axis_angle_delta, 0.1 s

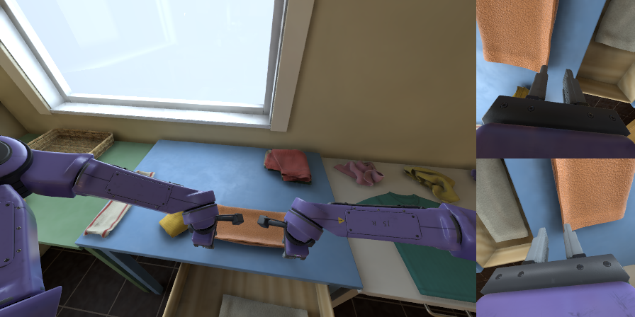R 376 -102 893, 9 1 -100, 100 2 9, 30. L 368 135 893, 9 0 -100, -100 -3 -9, 30. Base. Head 9 41. Camera 133 13 1451, 74 11 -66, 15 -99 0

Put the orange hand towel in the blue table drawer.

right position: -0.1 0.0 2.9; rotation: -0.03 1.00 -0.01 4.3; gripper: 4.0
left position: -0.1 0.0 2.9; rotation: -0.04 1.00 -0.01 4.3; gripper: 4.0
